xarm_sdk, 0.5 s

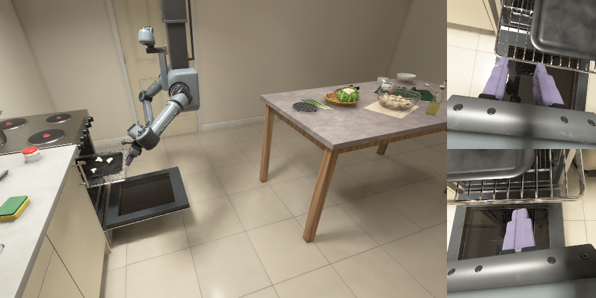R 429 -118 571, 72 10 -68, 15 -99 1, 0. L 434 156 659, 58 1 -82, 0 -100 -1, 38. Base. Camera 238 1606 1542, -27 -81 -52, -95 32 -1
right.set_servo_cartesian([428.8, -118.3, 570.6, 179.0, -46.9, 9.1])
right.set_gripper_position(0)
left.set_servo_cartesian([433.6, 155.7, 659.1, -179.2, -35.2, -0.6])
left.set_gripper_position(346)
base.move(0.0, 0.0, 0.0)

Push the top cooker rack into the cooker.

right.set_servo_cartesian([455.8, -118.8, 571.5, 179.7, -47.1, 8.6])
right.set_gripper_position(3)
left.set_servo_cartesian([433.7, 155.7, 659.1, -179.2, -35.2, -0.6])
base.move(0.0, 0.1, 0.0)
